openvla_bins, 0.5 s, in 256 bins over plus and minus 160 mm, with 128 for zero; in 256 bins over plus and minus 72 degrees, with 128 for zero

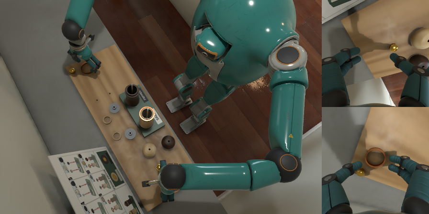R -320 -182 1065, -9 34 93, 88 46 -9, 58, tips 0 -38 137, 12 37 138, -12 37 138. L 11 272 901, -10 34 93, -13 -94 33, 66, tips 0 42 142, 12 -41 142, -12 -41 143. Base. Camera 1010, 9 -34 -94

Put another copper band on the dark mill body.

126 137 150 128 127 128 108 128 130 127 128 126 127 128 126 127 128 128 128 128 128 128 133 128 128 128 128 128 128 128 128 128 128 128 128
